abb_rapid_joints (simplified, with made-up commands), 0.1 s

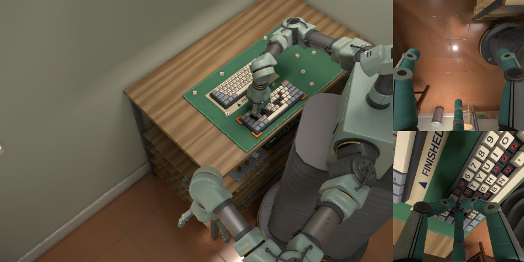R joints 67 38 -76 124 -148 123 69, 392 -147 54, 0 0 -100, -88 48 0, 13, tips 0 -15 145, 12 7 144, -12 8 144. L joints 120 74 -105 107 -122 125 -100, 404 433 244, 0 0 -100, 0 -100 0, 142, tips 0 82 147, 71 -41 147, -71 -41 147. Torso joints 342. Base. Camera 257 825 1386, 21 -50 -84, -94 -34 -4
T_ROB_R: MoveAbsJ [67.2,38.0,-76.1,124.1,-148.0,123.2,68.6], v10, fine, tool0;
T_ROB_R: g_MoveTo 12.8;
T_ROB_R: Set_thumb [0.0,-15.3,144.6];
T_ROB_R: Set_index [11.5,6.6,143.8];
T_ROB_R: Set_middle [-12.1,8.3,143.8];
T_ROB_L: MoveAbsJ [120.0,73.6,-105.0,107.4,-122.1,125.5,-100.3], v10, fine, tool0;
T_ROB_L: g_MoveTo 142.1;
T_ROB_L: Set_thumb [0.0,82.0,146.6];
T_ROB_L: Set_index [71.1,-41.0,146.5];
T_ROB_L: Set_middle [-71.1,-41.0,146.5];
Set_torso [342.3];
Set_base [0.0,0.0,0.0];

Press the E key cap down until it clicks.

T_ROB_R: MoveAbsJ [71.2,34.4,-76.4,114.5,-145.3,122.5,62.5], v400, fine, tool0;
T_ROB_R: g_MoveTo 37.7;
T_ROB_R: Set_thumb [0.0,-26.8,146.5];
T_ROB_R: Set_index [23.3,13.3,146.3];
T_ROB_R: Set_middle [-23.9,13.8,146.6];
T_ROB_L: MoveAbsJ [120.1,73.9,-105.1,107.5,-122.1,125.5,-100.4], v20, fine, tool0;
Set_base [-0.3,-0.1,0.0];
